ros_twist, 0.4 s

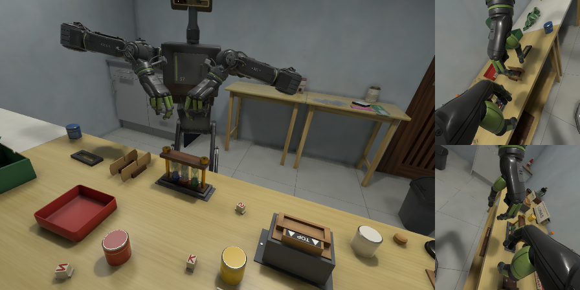R 434 -65 182, 0 0 -100, 62 79 -1, 35, tips 15 22 124, 24 72 125, 6 72 125, -10 40 66, -22 39 60. L 432 67 183, -1 0 -100, -57 82 0, 36, tips 15 -21 124, 23 -72 126, 7 -72 126, -10 -40 66, -21 -39 59. Base. Camera 1175 130 466, -88 2 -48, -1 100 7

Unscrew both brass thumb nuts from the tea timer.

right_twist: {linear: {x: 0.000, y: 0.002, z: 0.000}, angular: {x: 0.00, y: 0.00, z: 0.00}}
right_gripper: {position: 0.036}
right_thumb: {thumb_x: 0.000, thumb_y: 0.000, thumb_z: 0.000}
right_index: {index_x: 0.000, index_y: 0.000, index_z: 0.000}
right_middle: {middle_x: 0.000, middle_y: 0.000, middle_z: 0.000}
right_ring: {ring_x: 0.000, ring_y: 0.000, ring_z: 0.000}
right_little: {little_x: 0.000, little_y: 0.000, little_z: 0.000}
left_twist: {linear: {x: 0.000, y: 0.002, z: 0.000}, angular: {x: 0.00, y: 0.00, z: 0.00}}
left_gripper: {position: 0.036}
left_thumb: {thumb_x: 0.000, thumb_y: 0.000, thumb_z: 0.000}
left_index: {index_x: 0.000, index_y: 0.000, index_z: 0.000}
left_middle: {middle_x: 0.000, middle_y: 0.000, middle_z: 0.000}
left_ring: {ring_x: 0.000, ring_y: 0.000, ring_z: 0.000}
left_little: {little_x: 0.000, little_y: 0.000, little_z: 0.000}
cmd_vel: {linear: {x: 0.206, y: 0.225}, angular: {z: -0.373}}
